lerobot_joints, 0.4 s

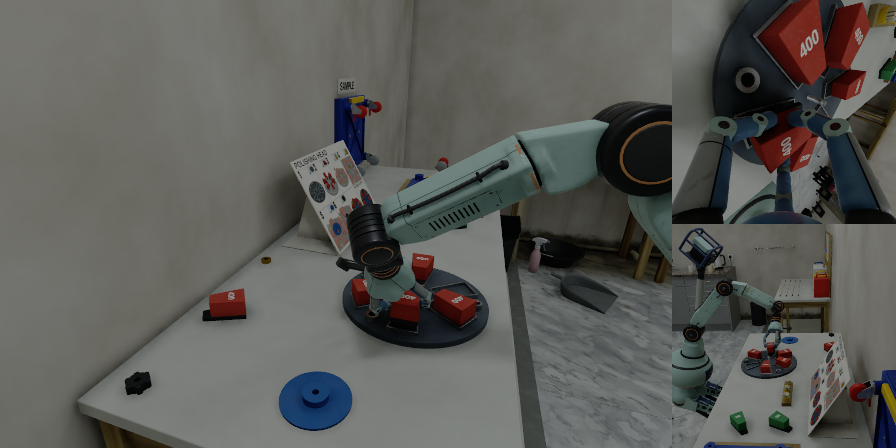R joints -4 22 87 -41 72 148, 509 -115 70, -7 -62 -78, -57 -62 54, 38, tips 0 -17 144, 13 7 146, -43 24 148. Torso joints 87. Base. Camera 396 573 499, 31 -88 -36, -94 -34 0
{"j1.pos": -4.5, "j2.pos": 21.6, "j3.pos": 87.2, "j4.pos": -40.8, "j5.pos": 72.4, "j6.pos": 148.5, "grip.pos": 27, "thumb_x.pos": 0.0, "thumb_y.pos": -17.4, "thumb_z.pos": 144.2, "index_x.pos": 13.3, "index_y.pos": 6.5, "index_z.pos": 146.1, "middle_x.pos": -42.6, "middle_y.pos": 24.1, "middle_z.pos": 147.9, "t1.pos": 87.0, "forward.pos": 0.0, "left.pos": 0.0, "turn_left.pos": 0.0}

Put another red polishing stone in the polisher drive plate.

{"j1.pos": -4.2, "j2.pos": 24.3, "j3.pos": 84.3, "j4.pos": -39.5, "j5.pos": 75.0, "j6.pos": 147.9, "grip.pos": 16, "thumb_x.pos": 0.0, "thumb_y.pos": -12.4, "thumb_z.pos": 141.9, "index_x.pos": 4.6, "index_y.pos": 7.6, "index_z.pos": 142.8, "middle_x.pos": -25.8, "middle_y.pos": 15.3, "middle_z.pos": 145.2, "t1.pos": 87.0, "forward.pos": -0.1, "left.pos": -0.1, "turn_left.pos": 0.0}
